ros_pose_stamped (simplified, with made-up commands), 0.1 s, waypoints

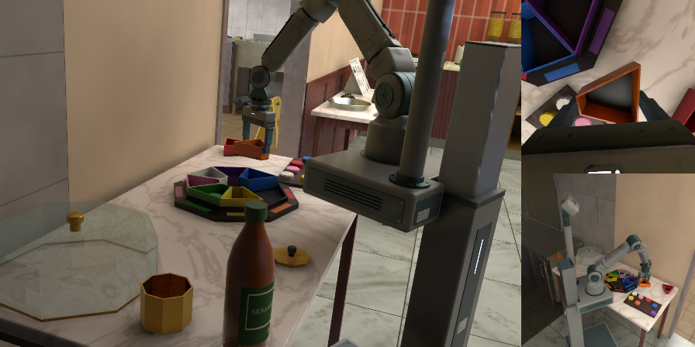R 550 6 100, 0 1 -100, 100 -6 0, 94. Base. Camera -608 1177 541, 66 -69 -31, -70 -71 8
pose: {position: {x: 0.5500, y: 0.0057, z: 0.0997}, orientation: {x: -0.728, y: -0.686, z: -0.003, w: 0.004}}
gripper: {position: 0.0939}
base: {forward: 0.0000, left: 0.0000, turn_left: 0.000}

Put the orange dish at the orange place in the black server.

pose: {position: {x: 0.5329, y: 0.0210, z: 0.1141}, orientation: {x: -0.801, y: -0.599, z: 0.000, w: 0.004}}
gripper: {position: 0.0927}
base: {forward: -0.0002, left: 0.0000, turn_left: 0.000}
